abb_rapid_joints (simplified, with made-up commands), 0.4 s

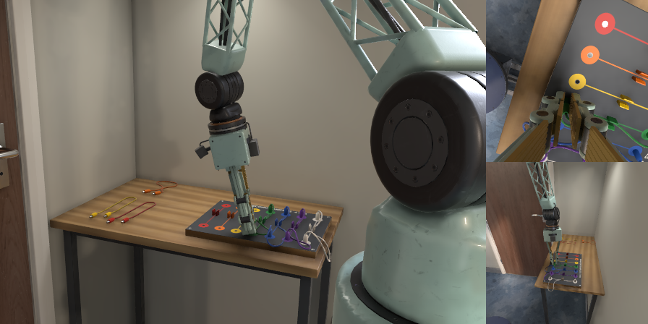R joints 45 45 120 -31 24 150, 426 -489 844, -21 -8 -97, 27 -96 2, 9. Torso joints 162. Base. Camera 85 531 1284, 32 -91 -25, -94 -34 3
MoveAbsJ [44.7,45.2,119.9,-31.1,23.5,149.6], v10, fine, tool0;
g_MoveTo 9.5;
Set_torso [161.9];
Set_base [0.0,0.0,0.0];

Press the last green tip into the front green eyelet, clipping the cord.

MoveAbsJ [50.3,44.1,123.3,-7.8,13.1,122.3], v300, fine, tool0;
g_MoveTo 0.0;
